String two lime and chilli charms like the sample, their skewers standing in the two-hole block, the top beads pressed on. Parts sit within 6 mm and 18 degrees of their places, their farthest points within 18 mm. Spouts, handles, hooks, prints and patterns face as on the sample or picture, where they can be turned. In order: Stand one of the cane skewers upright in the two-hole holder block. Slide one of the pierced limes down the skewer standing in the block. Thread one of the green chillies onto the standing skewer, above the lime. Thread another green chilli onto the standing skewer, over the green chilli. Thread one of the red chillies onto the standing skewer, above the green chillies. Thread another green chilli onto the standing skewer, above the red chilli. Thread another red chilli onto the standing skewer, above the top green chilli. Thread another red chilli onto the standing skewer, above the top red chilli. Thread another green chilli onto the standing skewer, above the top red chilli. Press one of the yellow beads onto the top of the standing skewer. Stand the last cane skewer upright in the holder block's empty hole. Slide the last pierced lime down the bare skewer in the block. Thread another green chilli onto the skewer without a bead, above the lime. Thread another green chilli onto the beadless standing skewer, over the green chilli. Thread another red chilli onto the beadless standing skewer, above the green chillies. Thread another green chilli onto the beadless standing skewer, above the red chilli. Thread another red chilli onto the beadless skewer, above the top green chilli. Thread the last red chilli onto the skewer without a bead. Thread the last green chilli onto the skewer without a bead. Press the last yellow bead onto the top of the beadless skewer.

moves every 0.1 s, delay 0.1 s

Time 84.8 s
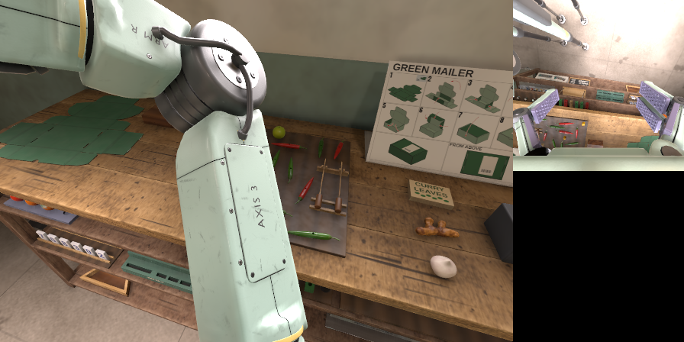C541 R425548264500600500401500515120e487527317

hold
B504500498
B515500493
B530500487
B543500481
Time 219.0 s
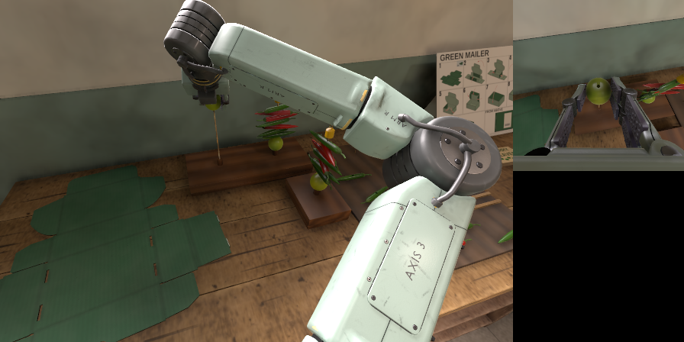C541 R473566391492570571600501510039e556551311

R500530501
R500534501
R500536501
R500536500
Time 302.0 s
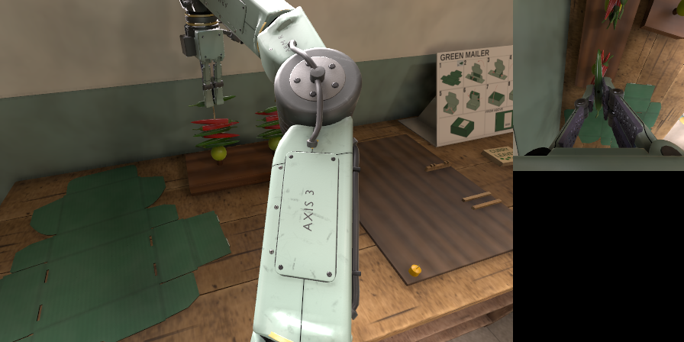C541 R473564393501600499549499413012e517535322

R500510500
R500514500
R500517500
R500517500
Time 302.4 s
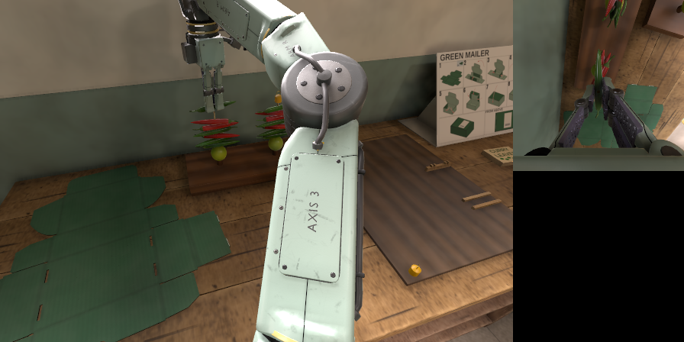C541 R473568393501600499549499413012e520536322

R500514500
R501510501
hold
R500502500
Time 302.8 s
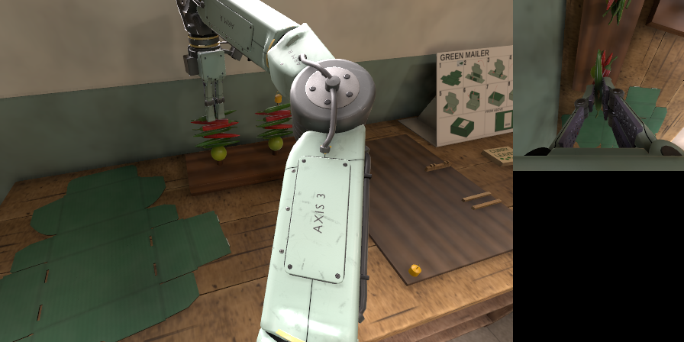C541 R473574393501600499549499413012e522538322

hold
hold
R500501500500500500509
hold
hold
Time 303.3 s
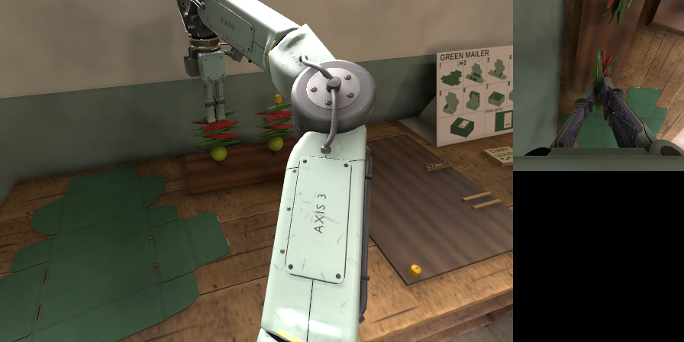C541 R473574393501600499549499413012e523538322

hold
R500498500
R499493500
R497487498
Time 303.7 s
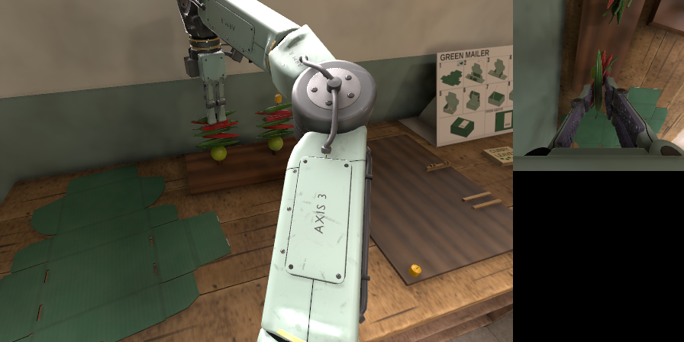C541 R473574393501600499549499413021e523538322

R485483491
R476483482
R493492469500497500500e519492490
R518502458500495500500e549502485
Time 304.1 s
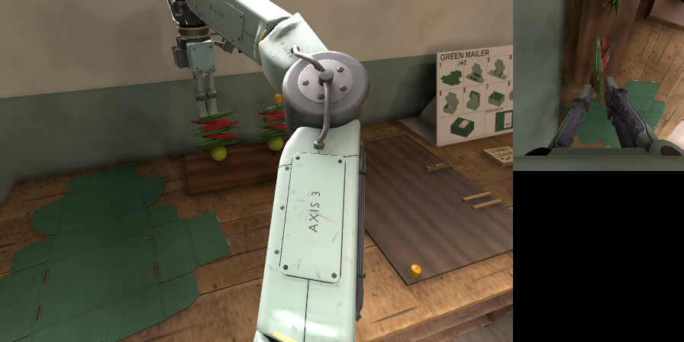C541 R467568389501600499549499413021e519535321

R538509457500494500500e562507479
R547512460500494501505e562507473
R550513461499494501500e559508468
R550513462499494500500e553510466
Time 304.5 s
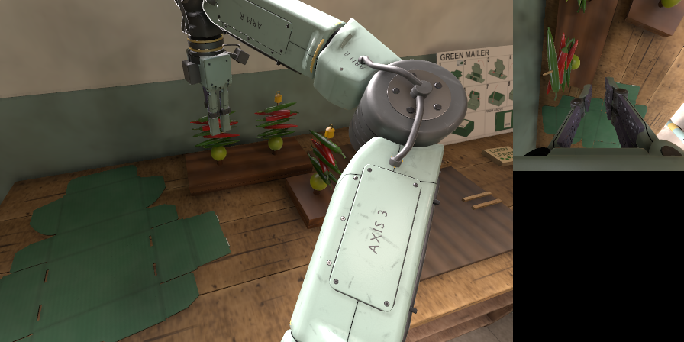C541 R480571371501600501556501417022e544536312

R550513462499494500500
R551514461498494500500
R551514462498495500500
R551514463499495500500
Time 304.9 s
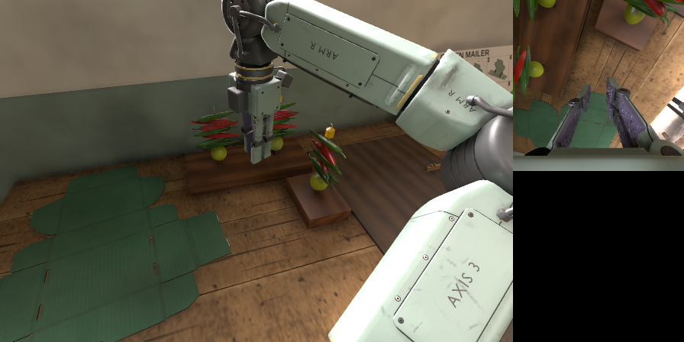C541 R501576354500600501564501423026e566541296

R551513464499495500500
R552513464499495500500e530516447
R554514465499494500500e525511441
R554514468499493500500e516502439
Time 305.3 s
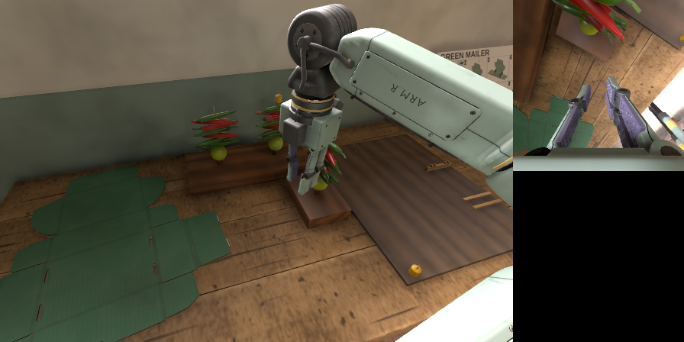C541 R524582338500600501569501428026e581548273

R556514470499492499500e513506440
R558514473499492499500e507505442
R559515479499492500500e502503448
R558516483500493500500e499502456
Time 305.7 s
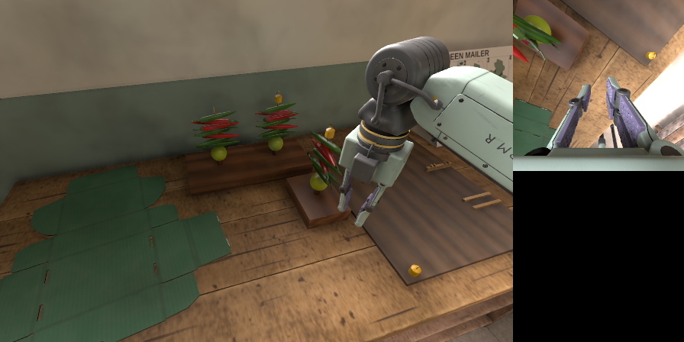C541 R548589325500600500577500436026e587551247

R550519484500494499500e500509467
R543523485500496499500
R534526486e500514477
R527527486e496502477
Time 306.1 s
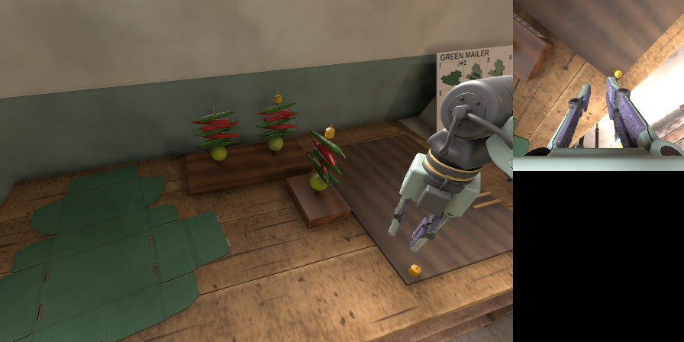C541 R570597318500600500583500444026e588556231

R518522489e496499483
R510513493e498502490
R504506497
hold
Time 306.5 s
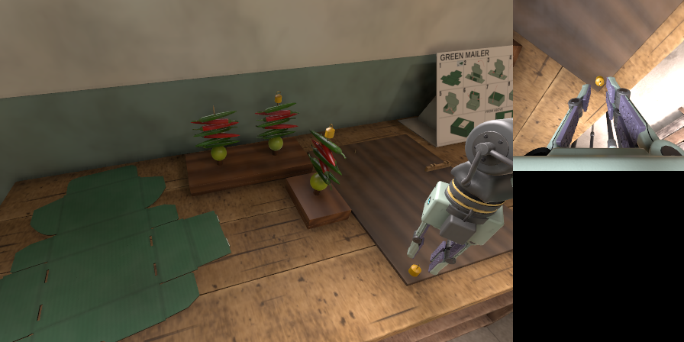C541 R579606313500600500583500444026e586557224

R500500500
hold
R500501500
R500506500
R499511500499499500500
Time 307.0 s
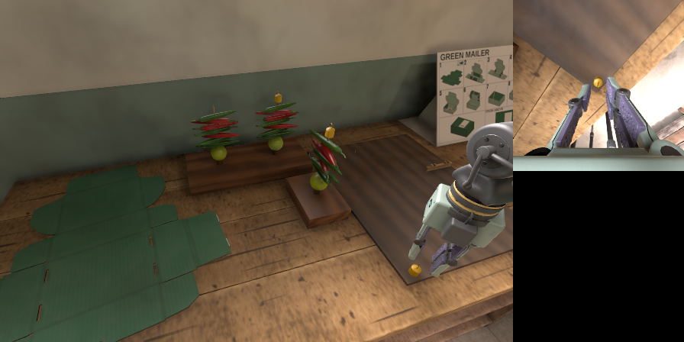C541 R579607313500600500583500444026e586557223

R499517500
R500522500500500500500
R500519500
R500512500
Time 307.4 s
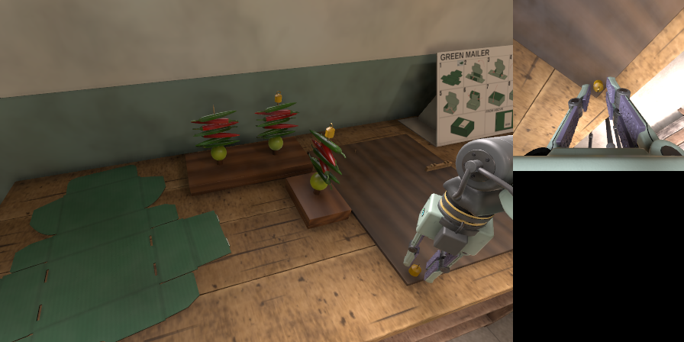C541 R579614313500600499583499444026e587561223

R500506500
hold
hold
R500499500500500500485
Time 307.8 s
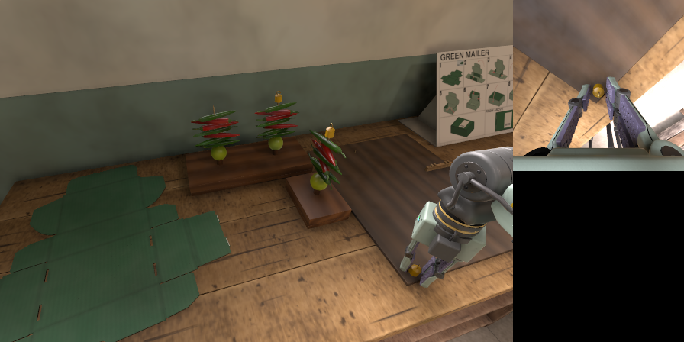C541 R579617313500600500583499444026e587562223

hold
hold
hold
hold
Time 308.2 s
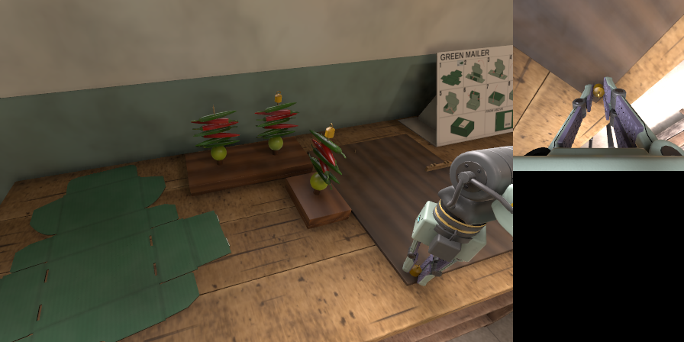C541 R579617313500600500583499444016e587562223

hold
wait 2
R500494500
R500486500
R497472501
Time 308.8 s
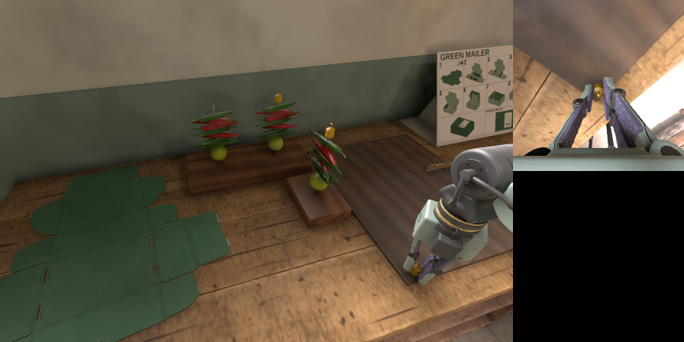C541 R579615313500600500583500444016e587562223

R491463502
R475462506500503500500
R458464510500505500500
R448472513500506501500
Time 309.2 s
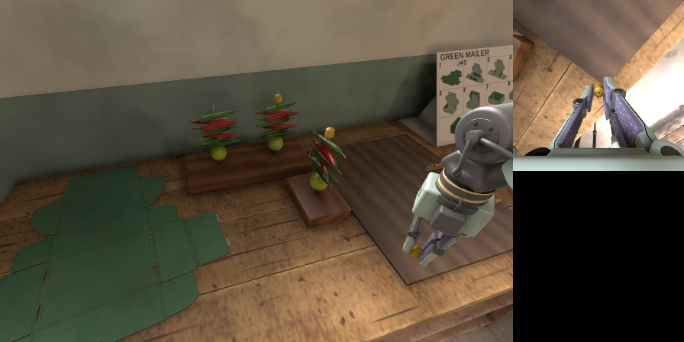C541 R571600315501600500581499442016e586554226

R443478514500506501500
R442481515500507501500e499487536
R442481516500507501500e501494543
R443482519500507501500e499496550
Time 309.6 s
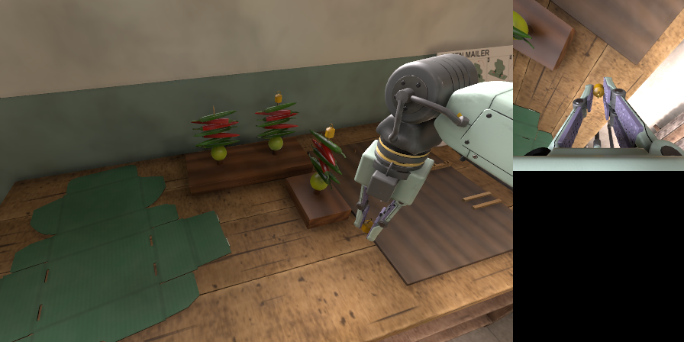C541 R546590321501600500575500434016e584544238

R446481522500507501500e493491553
R447480527500507501500e488491558
R449479532500507501500e482489559
R453480536500507500500e478493560
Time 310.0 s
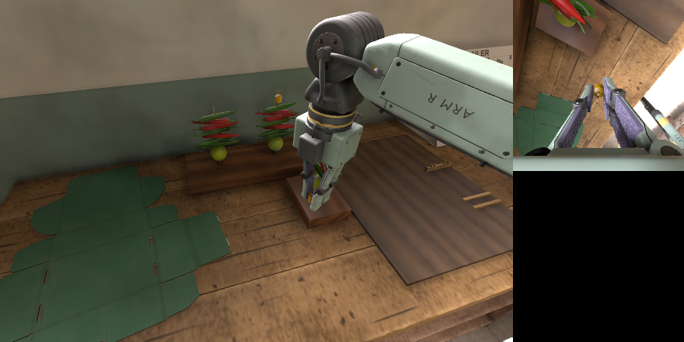C541 R523581332500600499568500426016e581540261

R457480539501507500500e473493557
R460480544501506500500e470498557
R463480547501506500500e464496552
R466482549501507500500e460491543
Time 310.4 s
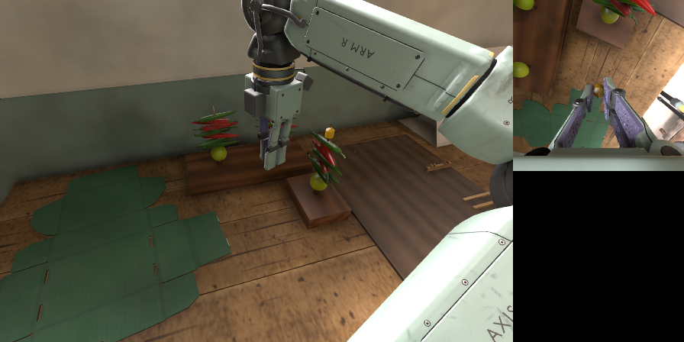C541 R504572349500600499560499420016e569537288

R468482550501507500500
R467482551502506500500
R467485550502506500500
R468490544502505500500
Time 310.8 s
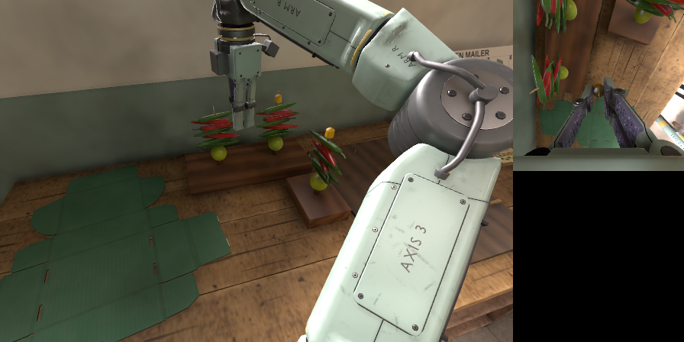C541 R489564371500600499552499414016e549533306

R468494539501504500500
R470498532
R471501528
R478503519
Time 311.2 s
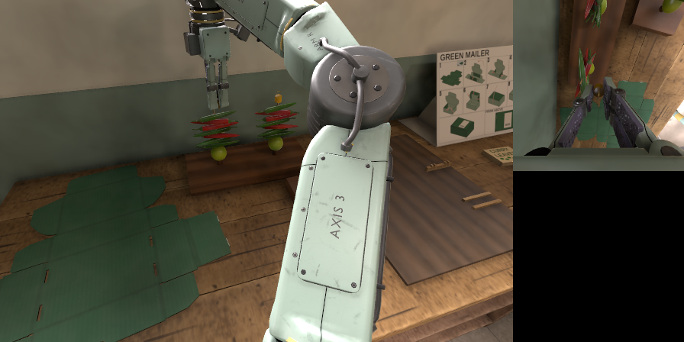C541 R475562386500600499547499412016e527533318

R487504512
R496502506
R500501503501500500500
hold
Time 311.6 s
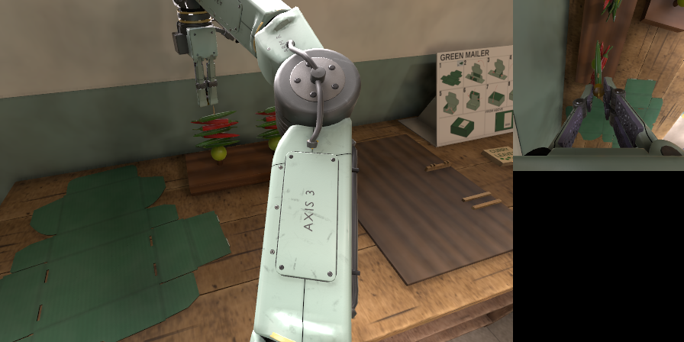C541 R469563391500600500547500412016e517535322

hold
R505500502
R508501505499500500500
R508502505
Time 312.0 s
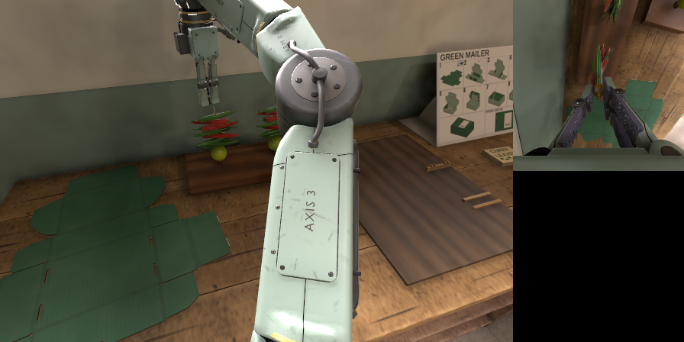C541 R471563392500600500548500412016e517535322

R505503503
R503503502
R501504501
R500505500
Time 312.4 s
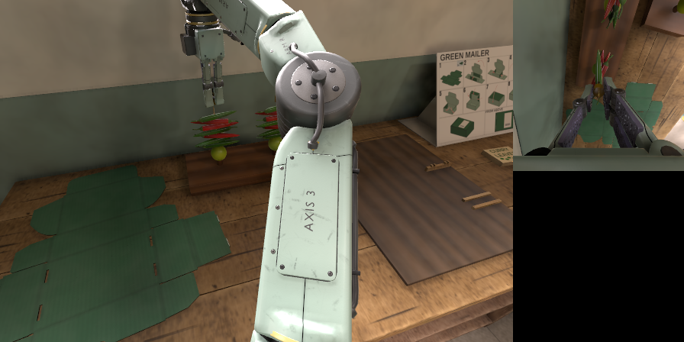C541 R473564393500600499548499412016e517536322

R500507500
R500508500
R500508500
R500507500
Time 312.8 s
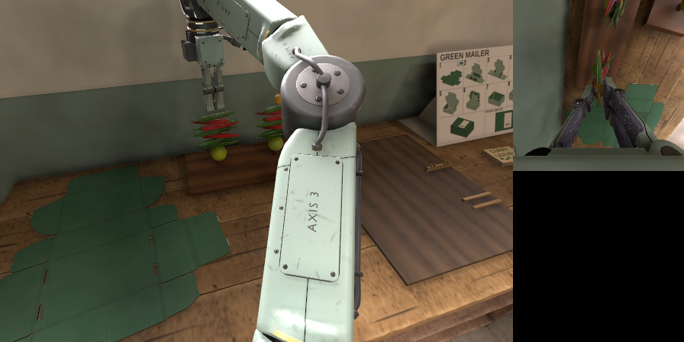C541 R473567393500600499548499412016e519537323

R500505500
hold
hold
R500501500
R500498500
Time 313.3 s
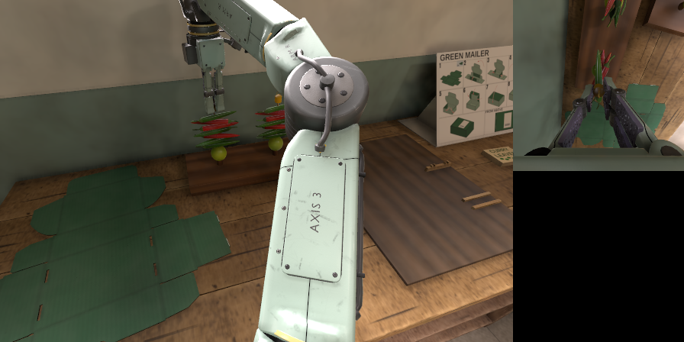C541 R473568393500600500547500412016e520537323

R500497500
R500495500
hold
hold
